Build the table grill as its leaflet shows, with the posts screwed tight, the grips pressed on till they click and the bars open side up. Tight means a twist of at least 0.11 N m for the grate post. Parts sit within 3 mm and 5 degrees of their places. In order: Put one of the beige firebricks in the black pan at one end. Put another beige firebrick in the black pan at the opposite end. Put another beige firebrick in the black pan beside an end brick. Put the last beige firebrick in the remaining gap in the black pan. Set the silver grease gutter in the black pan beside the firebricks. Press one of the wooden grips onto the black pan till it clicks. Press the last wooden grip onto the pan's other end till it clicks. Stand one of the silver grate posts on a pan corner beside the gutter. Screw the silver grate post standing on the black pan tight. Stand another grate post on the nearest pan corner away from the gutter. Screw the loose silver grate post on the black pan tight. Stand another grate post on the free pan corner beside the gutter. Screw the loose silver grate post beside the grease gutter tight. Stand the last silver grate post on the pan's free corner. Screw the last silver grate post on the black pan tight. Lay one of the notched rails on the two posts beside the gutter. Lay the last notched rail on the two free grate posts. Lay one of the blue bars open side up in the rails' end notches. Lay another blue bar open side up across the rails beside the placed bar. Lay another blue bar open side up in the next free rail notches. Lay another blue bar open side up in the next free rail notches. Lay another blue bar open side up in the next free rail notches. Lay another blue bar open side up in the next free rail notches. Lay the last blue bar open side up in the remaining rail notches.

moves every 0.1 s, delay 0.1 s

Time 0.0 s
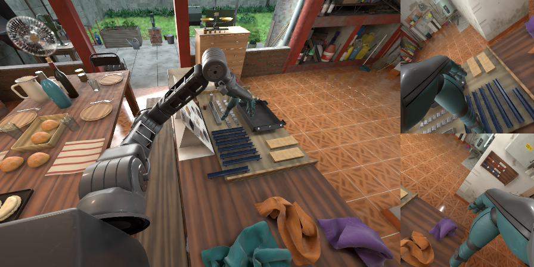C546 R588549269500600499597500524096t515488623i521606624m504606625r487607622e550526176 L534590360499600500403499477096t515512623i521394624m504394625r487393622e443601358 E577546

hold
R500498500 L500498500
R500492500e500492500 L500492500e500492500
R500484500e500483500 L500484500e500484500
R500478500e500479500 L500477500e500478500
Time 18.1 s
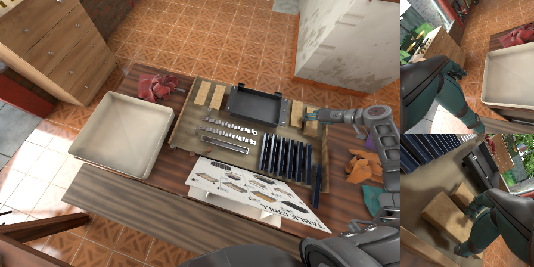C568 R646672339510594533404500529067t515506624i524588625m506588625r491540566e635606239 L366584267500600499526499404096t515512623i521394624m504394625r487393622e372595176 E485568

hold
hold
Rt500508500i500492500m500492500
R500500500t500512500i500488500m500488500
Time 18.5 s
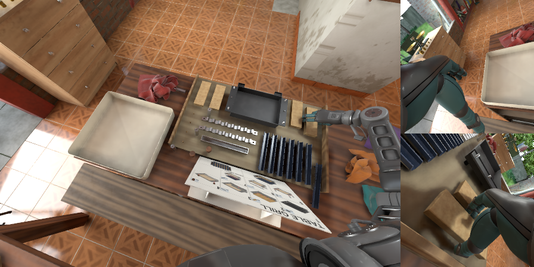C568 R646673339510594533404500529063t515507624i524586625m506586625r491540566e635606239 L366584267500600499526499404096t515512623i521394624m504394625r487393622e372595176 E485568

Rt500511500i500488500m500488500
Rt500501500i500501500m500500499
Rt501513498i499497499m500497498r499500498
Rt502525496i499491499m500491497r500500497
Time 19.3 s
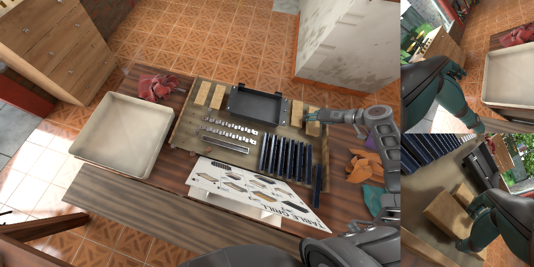C568 R646668338510594533404500529051t516514624i524581625m507581625r490540561e637604238 L366584267500600499526499404096t515512623i521394624m504394625r487393622e372595176 E485568

R491455503t501529493m499485496r500501497
R479461506
R467470509
R457483512r500501498
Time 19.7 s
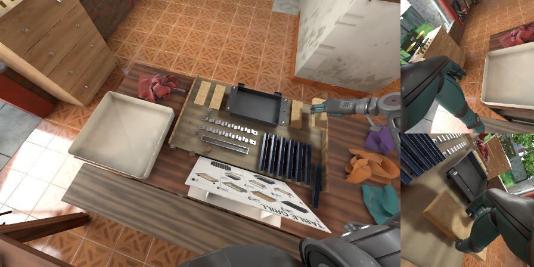C568 R640651340511594533404501529051t516514624i524580625m506580625r490541558e640599235 L366584267500600499526499404096t515512623i521394624m504394625r487393622e372595176 E485568

R451493514e502494507
R448497515e502492510
R448498514r500501499
R449498514
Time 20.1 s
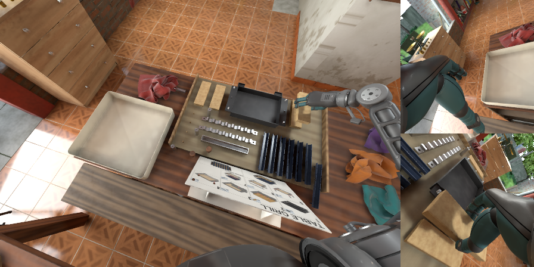C568 R618648346511594533404501529051t516514624i524580625m506580625r490542556e641596237 L366584267500600499526499404096t515512623i521394624m504394625r487393622e372595176 E485568

R448499515
R449498515
R449498514
R449499514
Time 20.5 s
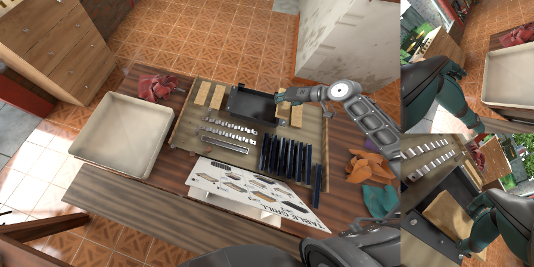C568 R596648351510594532404500529051t516514624i524580625m506580625r490543556e640593245 L366584267500600499526499404096t515512623i521394624m504394625r487393622e372595176 E485568

R448499515
R447500515
R449501514
R456506512
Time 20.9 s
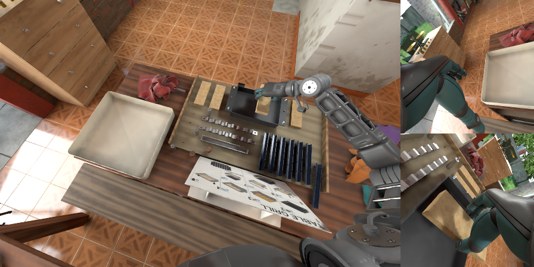C568 R573648357510594533404500529051t516514624i524580625m506580625r490543556e633600256 L366584267500600499526499404096t515512623i521394624m504394625r487393622e372594176 E485568

R466511509
R479517505
R489518503
R496510501
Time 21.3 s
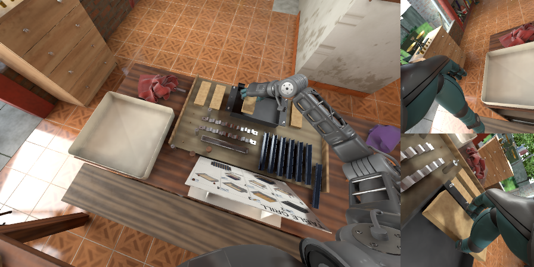C568 R559655361510594533404500529051t516514624i524580625m506580625r490543556e622609263 L366584267500600499526499404096t515512623i521394624m504394625r487393622e372595176 E485568

hold
hold
hold
R499501501500499499500
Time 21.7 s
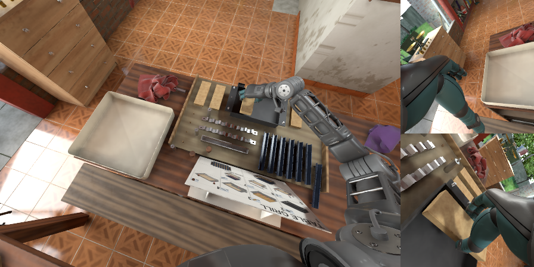C568 R559656361510594533404500529051t516514624i524580625m506580625r490543556e622610263 L366584267500600499526499404096t515512623i521394624m504394625r487393622e372595176 E485568

R497504502501499499500
R498508501
R499512500
R500514500
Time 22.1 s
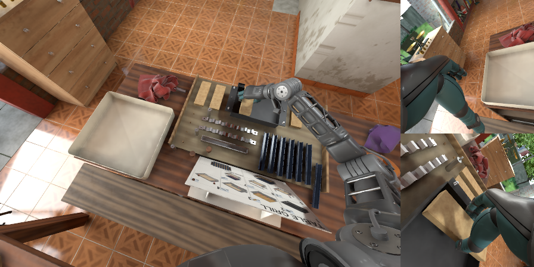C568 R558660361510594534404500528051t516514624i524580625m506580625r490543556e621611263 L366584267500600499526499404096t515512623i521394624m504394625r487393622e372595176 E485568

R500513500
R500513500
R500512500t500523496i499488499m500489498
R500507501t500508499i500496499m500496499
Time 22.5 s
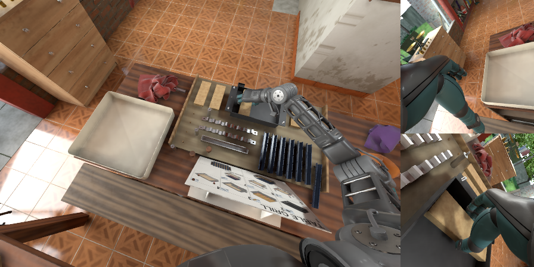C568 R558665361510594534404500528051t516514624i524580625m506580625r490543556e620613263 L366584267500600499526499404096t515512623i521394624m504394625r487393622e372595176 E485568

Rt500499500i500501500m500501500
R500500500t500497500i500503500m500503500
Rt500496500i500505500m500505500
Rt500493500i500507500m500508500r500498504
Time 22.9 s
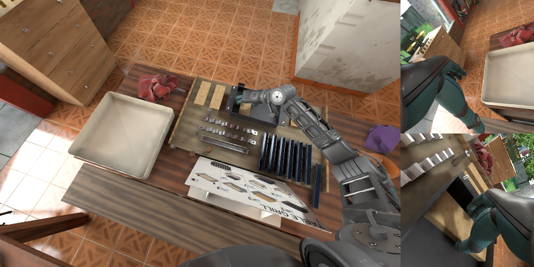C568 R558666361510593534404500528057t516511624i524582625m507583626r490543556e619613263 L366584267500600499526499404096t515512623i521394624m504394625r487393622e372595176 E485568

Rt500495500i500504500m500504500r500499505
Rt499498500r500499506
Ri499499500r500499506
R501498499501500505500
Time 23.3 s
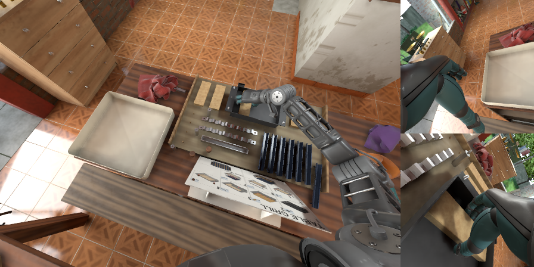C568 R558667361510593534404500528067t515506624i524588625m507588626r490541562e619613263 L366584267500600499526499404096t515512623i521394624m504394625r487393622e372595176 E485568

R503497499503499510500t500501500m500499500r500499503
R504496499504499514500
R504495499505500516500
R504495499505500517500
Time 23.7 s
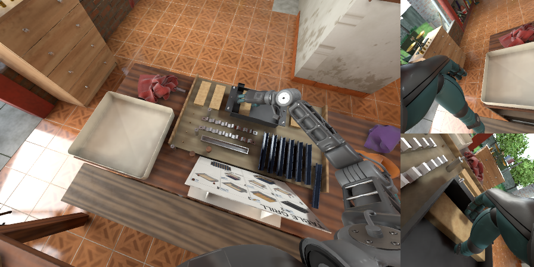C568 R559664361492592539406480527065t515507624i523587625m507587626r490540566e622615257 L366584267500600499526499404096t515512623i521394624m504394625r487393622e372595176 E485568

R504496498505500517500
R503496499505500516500
R502497500504500514500
R496498502503500509500
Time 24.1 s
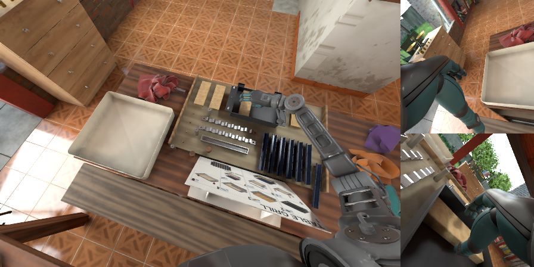C568 R560662361473585544412459525065t515507624i523587625m507587626r490540566e620620252 L366584267500600499526499404096t515512623i521394624m504394625r487393622e372595176 E485568

R490499503
R486499505
R484499505
R483500505
